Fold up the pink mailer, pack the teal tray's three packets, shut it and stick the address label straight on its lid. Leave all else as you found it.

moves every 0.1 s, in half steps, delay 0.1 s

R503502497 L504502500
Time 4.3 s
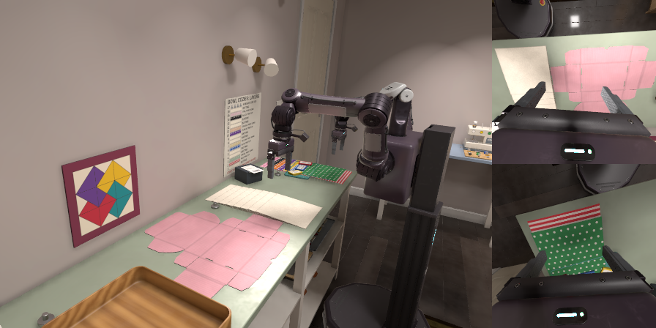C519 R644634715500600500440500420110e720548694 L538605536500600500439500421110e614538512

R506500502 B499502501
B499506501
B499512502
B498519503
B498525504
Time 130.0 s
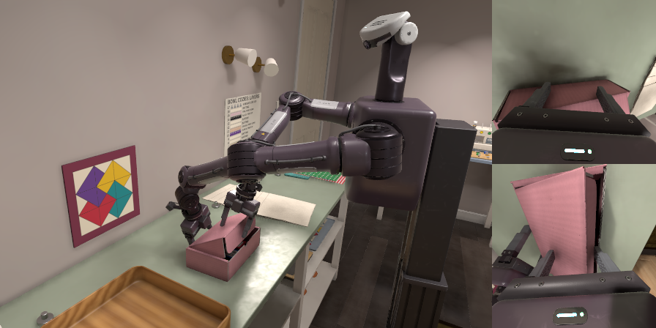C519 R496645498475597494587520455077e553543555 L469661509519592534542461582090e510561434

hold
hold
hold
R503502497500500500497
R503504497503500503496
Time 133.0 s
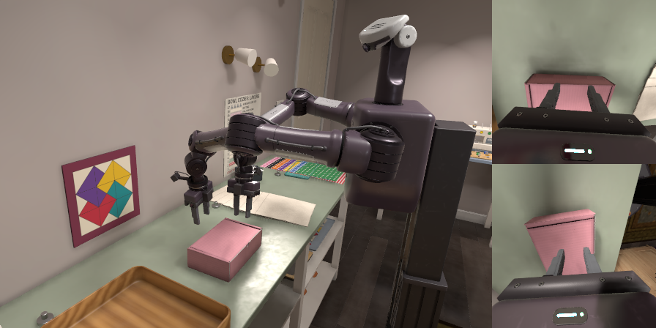C519 R505639517497599485587495450036e561540568 L470638508506599513544485589050e510545436

R523498604521510518500e545492546 L577480459476502509500
R524498604521508518500e547496542 L550494470485502504500
R524496606521508518500e550500541 L517500486
R521496607519510517500e549502537 L503504493498500499500
R522496605519510517500e549502532
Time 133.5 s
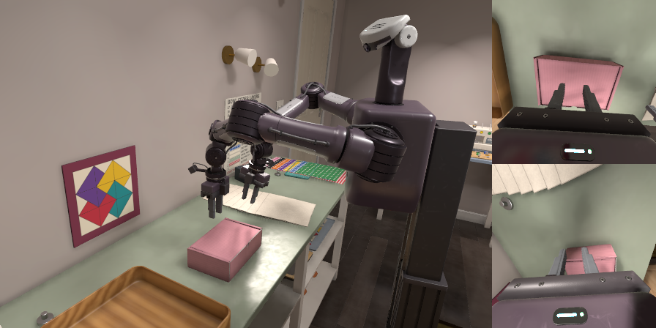C519 R510638547479598504581520445029e578536583 L481633503501600500545500589034e510537434

R524494604521508518500e557518535
R524492604521508518500e563532536
R526496605519508517500e565530531
R526494605519510517500e563536525 L505502493
R525492607521510518500
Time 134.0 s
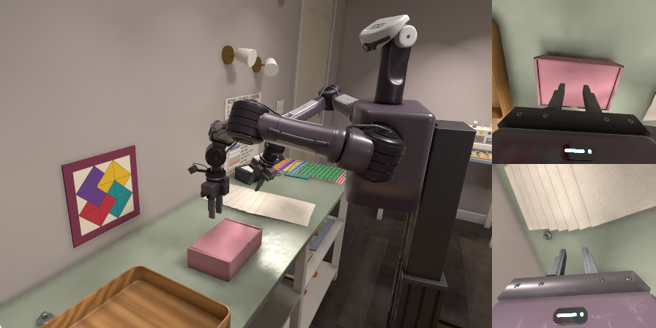C519 R516636577464590523571543444029e599539594 L481633503501600500545500589034e510537434

R524494604521508518500
R524492604521508518500e562536507
R525492607518510519500e557532505
R527494608518510519500
R526494605521508518500
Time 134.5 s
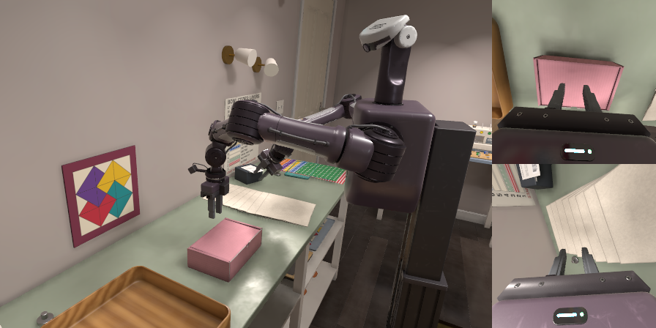C519 R522634608452577542557564448029e624548598 L481633503501600500545500589034e510537434

R527502603521508518500
R524506604520508520500
R527510603520508520500
R528516602520506520500
R524518600520506520500
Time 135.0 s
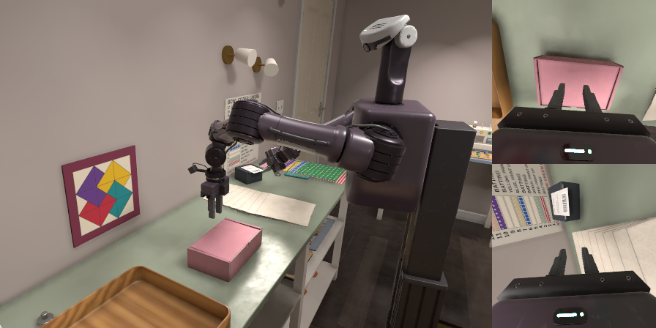C519 R529635638445558560540581457029e638552596 L481633503501600500545500589034e510537434

R522518599519506517500e439520510 Le508520543
R522520595512504512500
R521524581506502507500
R512512549
R507504514501500503500
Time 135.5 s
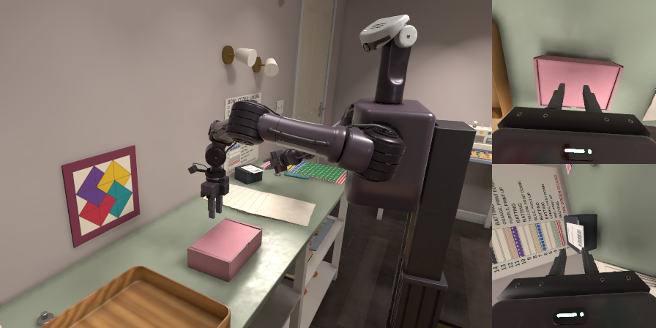C519 R535641665443544569529590466029e634555597 L481633503501600500545500589034e510537434

hold
hold
hold
hold
R495520502512500507500
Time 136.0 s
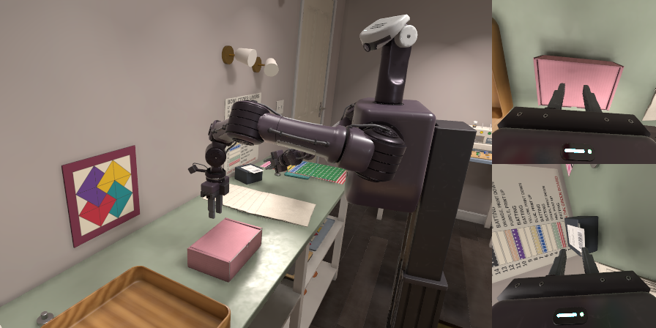C519 R535641666442544569528590466029e633556597 L481633503501600500545500589034e510537434

R489540504524498519500
R485550500529498524500e390592487
R484544502527498523500
R482532507522498518500
R475516517518498514500
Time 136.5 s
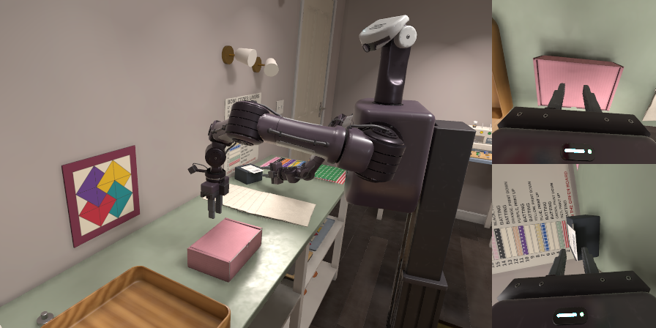C519 R531652669436518575512598486029e617570596 L481633503501600500545500589034e510537434

R473504523
R477496523504500502500
R485492515
R494494504501500498470
hold
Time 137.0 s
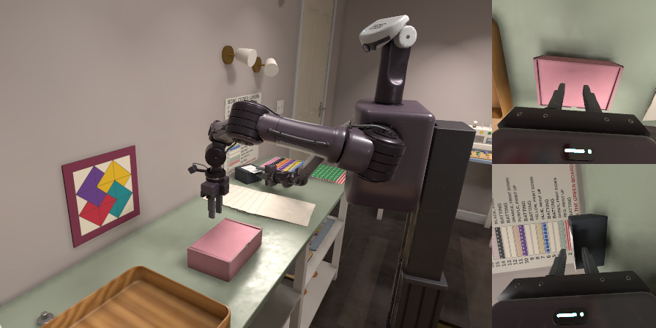C519 R524654676435510575506600493029e606583589 L481633503501600500545500589034e510537434

hold
hold
hold
hold
hold
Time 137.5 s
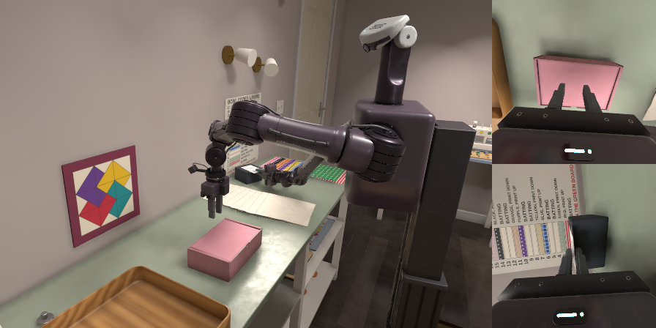C519 R524653676435510576507600493001e605583589 L481633503501600500545500589034e510537434

hold
R502496490
R502486490
R502472490499500497500
R504452491495500496500
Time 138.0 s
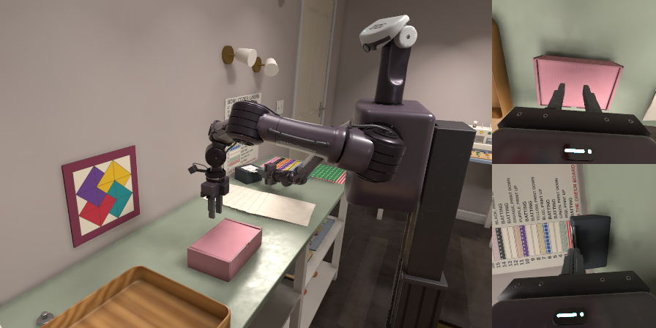C519 R524652676436510576507599492000e606582590 L481633503501600500545500589034e510537434

R507436488491500492500
R515424485486500487500
R520422478483498484500e544430519
R523430473481498483500
R524444471482500486500
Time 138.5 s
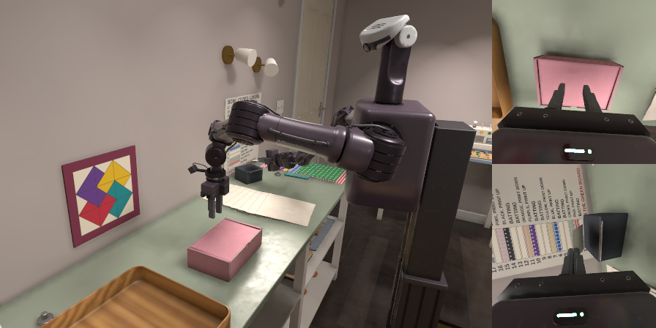C519 R527634673438526574517596480000e622561597 L481633503501600500545500589034e510537434

R518468479491498492500
R508490491
R503500497500500500500
hold
R501498487
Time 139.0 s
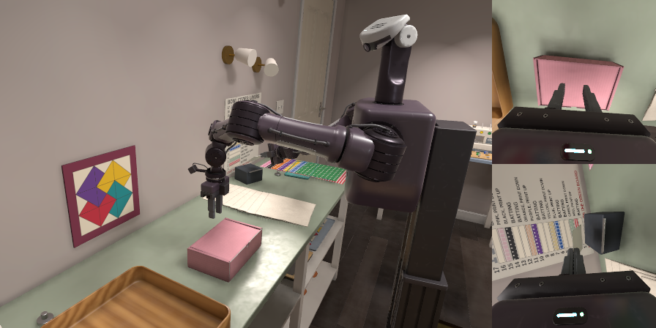C519 R529628670439534572522594474000e633555597 L481633503501600500545500589034e510537434

R497498451500496500500
R490498413500494500500
R486500398500494500500
R485502395501494498500
R485502395501492498500
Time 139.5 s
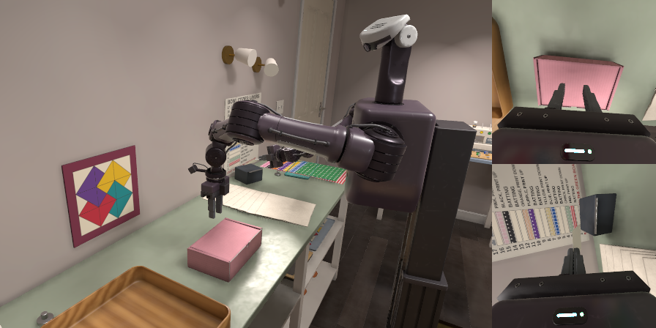C519 R526628652437535569523594474000e636555596 L481633503501600500545500589034e510537434

R486502396500492500500
R486502398500492500500
R485502395500492500500e450510509
R485500393500492500500e446512509
R485498395502492501500e443512506
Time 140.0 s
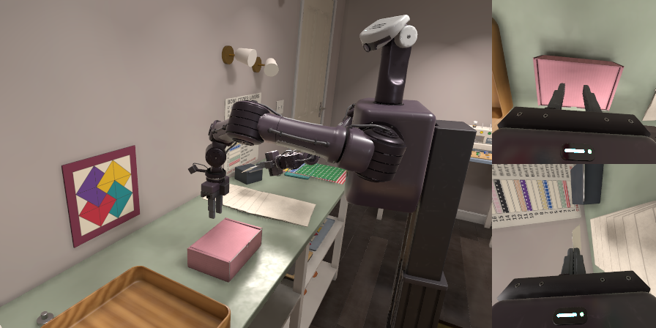C519 R522629627433536565526593475000e634556597 L481633503501600500545500589034e510537434

R485504393500492500500
R485502389500492500500
R487502390500492500500
R487500390500492500500
R488498388499494502500e419538491
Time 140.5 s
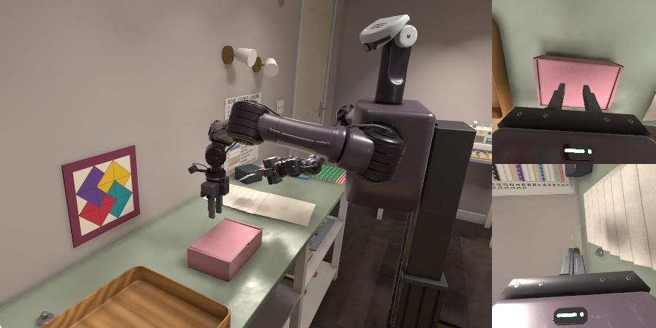C519 R517629596428537559529593477000e622560598 L481633503501600500545500589034e510537434

R490494389499494506500e420550483
R490492389498494506500e418554473
R490494393498494504500e437558470
R493494421497494503500e482554477
R501496448497496503500e517542490
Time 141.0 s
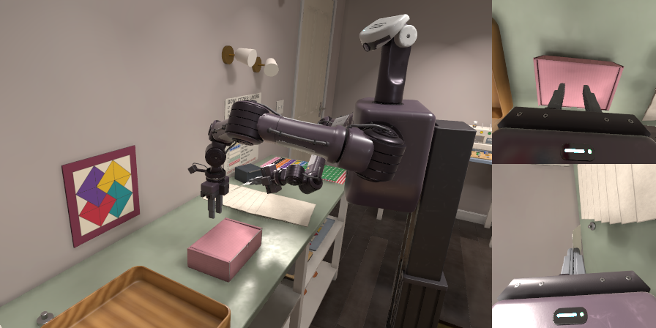C519 R512629569424538553531592477000e600572592 L481633503501600500545500589034e510537434

R501496452498496504500e540564483
R500496459503498503500e560594467
R503496469e556588461
R501496468504500502500e540566463
R499496467e524550465
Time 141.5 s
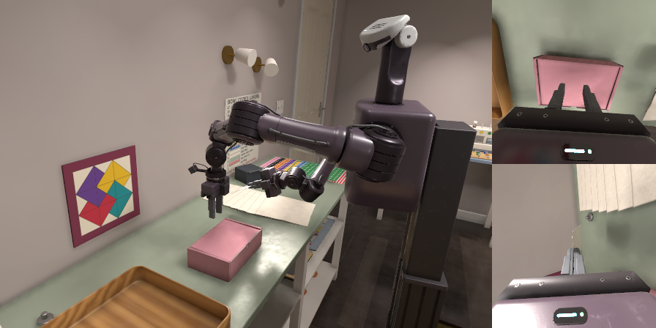C519 R511629561423538552531593478000e609593583 L481633503501600500545500589034e510537434

R499496467e516538468
R495496446501498503500e511556446
R490498417501496503500e503574412
R487502400502496501500e494570399
R486502396502494501500e484554401
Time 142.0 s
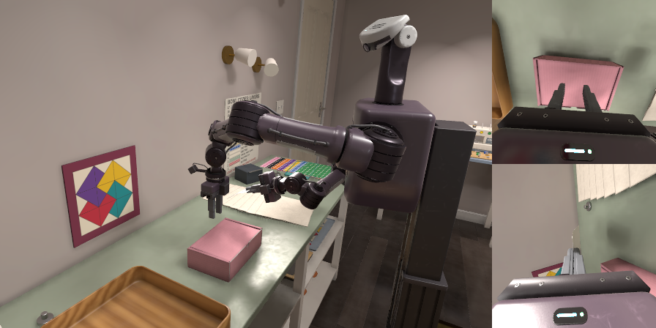C519 R509629548422537551531593480000e614612566 L481633503501600499545500589034e510537434

R488506397500494500500e487542405
R487510400500496500500e494534399
R486514398500494500500e502526394
R485518393500492500500e509518393
R486518396500492500500e509508395
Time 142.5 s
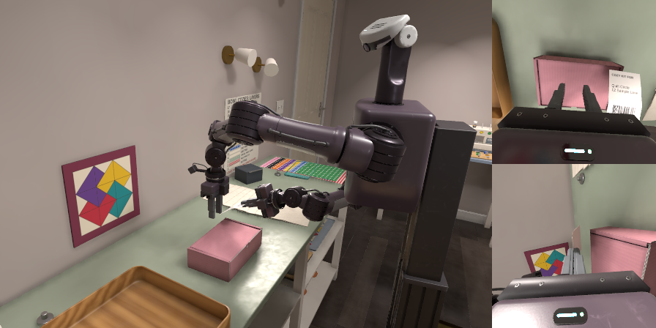C519 R504631523420538547533593481000e615624534 L481633503501600500545500589034e510537435

R486518398500492500500e510498397
R489514421499494502500e503494423
R496508459e493496466
R501502487500498500500
R501500498
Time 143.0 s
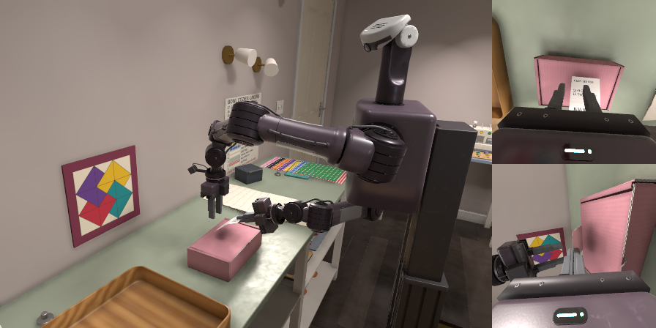C519 R501635501418538543533593483000e620624510 L481633502501600500545500589034e510537435

hold
hold
hold
hold
hold
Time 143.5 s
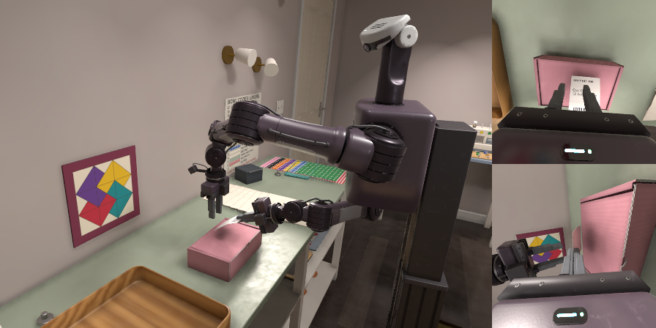C519 R501635501418538543534593483000e620624511 L481633503501600500545500589034e510537435

R501500494
hold
R501500494
hold
hold
R495526502503500503500 L512512507
